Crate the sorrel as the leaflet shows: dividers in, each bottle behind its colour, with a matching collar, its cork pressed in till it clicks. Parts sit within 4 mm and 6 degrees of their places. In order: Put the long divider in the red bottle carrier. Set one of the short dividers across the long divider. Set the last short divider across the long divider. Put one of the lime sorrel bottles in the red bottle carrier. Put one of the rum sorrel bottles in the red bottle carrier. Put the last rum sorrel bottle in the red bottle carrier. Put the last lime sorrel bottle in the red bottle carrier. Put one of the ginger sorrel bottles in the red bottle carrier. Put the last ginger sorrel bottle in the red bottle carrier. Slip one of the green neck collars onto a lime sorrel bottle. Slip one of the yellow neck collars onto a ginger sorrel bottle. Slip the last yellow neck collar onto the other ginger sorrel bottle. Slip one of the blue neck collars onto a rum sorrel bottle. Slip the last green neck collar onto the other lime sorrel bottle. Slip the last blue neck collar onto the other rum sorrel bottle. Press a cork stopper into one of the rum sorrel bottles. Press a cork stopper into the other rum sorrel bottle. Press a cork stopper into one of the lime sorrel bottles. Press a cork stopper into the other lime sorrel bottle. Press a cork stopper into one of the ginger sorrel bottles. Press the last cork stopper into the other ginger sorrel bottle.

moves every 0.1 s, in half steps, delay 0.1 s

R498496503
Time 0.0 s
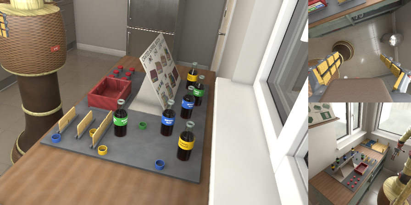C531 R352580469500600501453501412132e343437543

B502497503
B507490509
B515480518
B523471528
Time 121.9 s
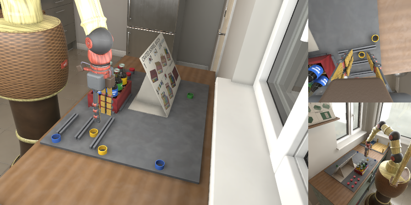C531 R463630433499600502462502408048e420474474

R512548418496504500500
R510544440496504500500
R505534465
R501520487
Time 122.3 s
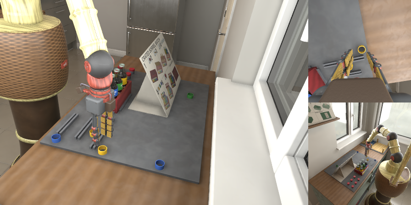C531 R466641416499600502458501409048e423488463

R501506498
hold
hold
hold
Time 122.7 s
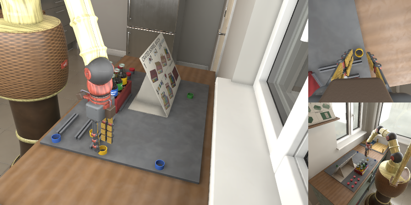C531 R467644414499600500458500409048e423491462

hold
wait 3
R500504504
R500514504
R498522503
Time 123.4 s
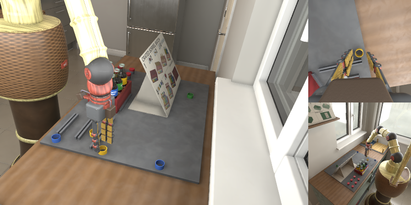C531 R467644414500600500458500409048e423491462

R499524502501500498477
R498520503
R496510502
R496502502
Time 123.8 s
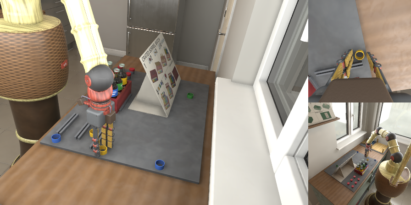C531 R467650414500600501458501409048e424496461

hold
hold
hold
hold
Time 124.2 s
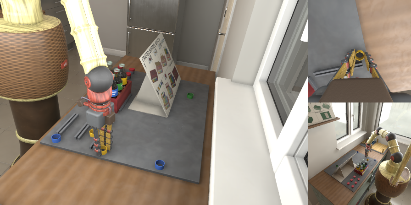C531 R467651414500600501458501409030e424496460

hold
R498480506499500502495
R498462515
R498448541502498504500
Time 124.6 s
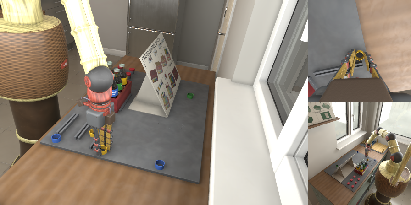C531 R467649415500600500458500409030e424493462

R498442567505496508500
R497436583505496510500
R496434592504496512500
R497436595506494513500
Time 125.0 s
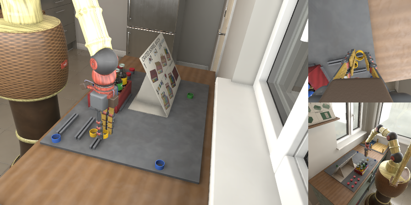C531 R466638426495600502460500408030e425484469

R497436595508494514500
R495434594508494514500
R494432596508494514500
R496432597508496514500
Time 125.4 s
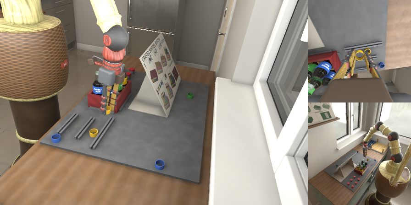C531 R466625446486599505464500407030e426471481

R497432595508496514500
R495432594506494516500
R495434594506494516500
R495438598506494516500
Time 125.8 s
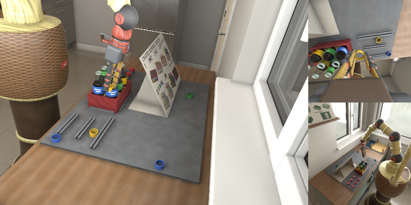C531 R465611466476597508468500405030e425461494

R494446603508494514500
R494460607508496514500
R493474612506496516500
R492490613505496515500
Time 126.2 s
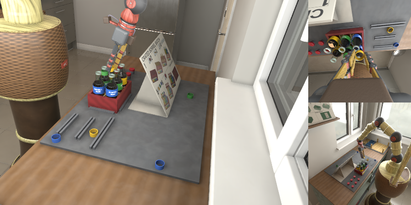C531 R464600487466593510472500404030e425454506

R492500613504496512500
R491508608505496510500
R491516596506496509500
R493522564505498508500
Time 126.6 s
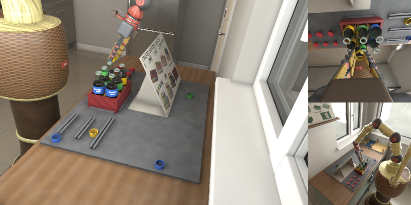C531 R463600511456589510476499403030e429455518

R496524533
R497514512
hold
hold
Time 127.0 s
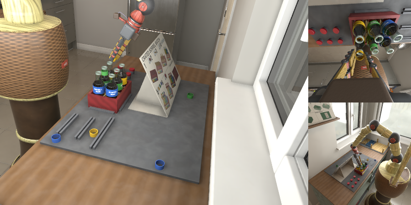C531 R462605521453587511477500403030e433459522

hold
hold
R499500497
hold
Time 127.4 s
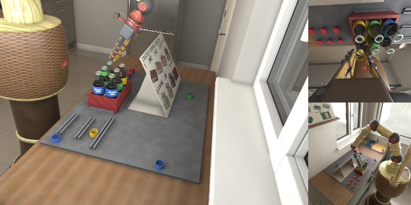C531 R462604521453588511476500403030e433458522

R498498496
hold
hold
hold
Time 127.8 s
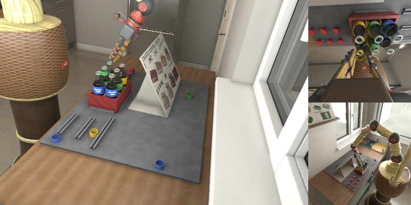C531 R462605520453588511477500403030e433459522

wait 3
R496498500
R493502500
R490504501
R488506500
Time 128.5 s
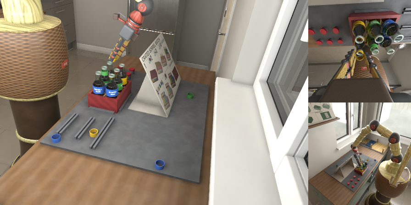C531 R462605521453588511477500403030e433459522

R489506498
R491506499
R494504498500498500500
R494504501
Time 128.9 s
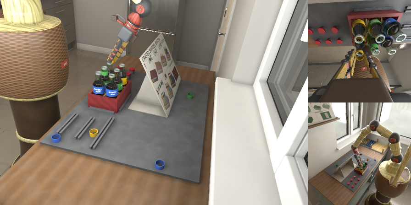C531 R460607521453588511477500403030e433460522

R493502500500500500500
R491502499
hold
R493500500499500497500
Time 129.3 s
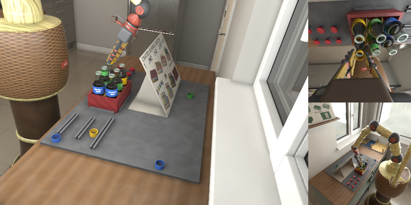C531 R459608521453588511477500403030e434460522

R493500500498500492500
R491500499496500481500
R488498500493500470500
R487496501492500464500
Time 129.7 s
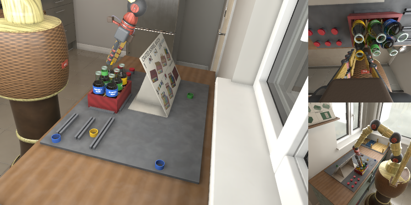C531 R458609521465593508477500403030e427455523

R489496502492500464500
R490500501493500467500
R493502500493500470500
R496504500494500475500
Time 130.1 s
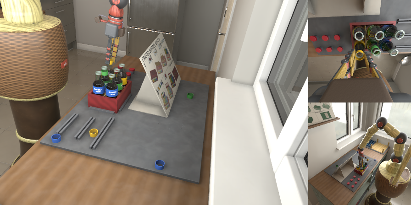C531 R456609522488599503477500403030e417449526

R497506498496500483500
R499508497498500489500
R497510498
R498508499
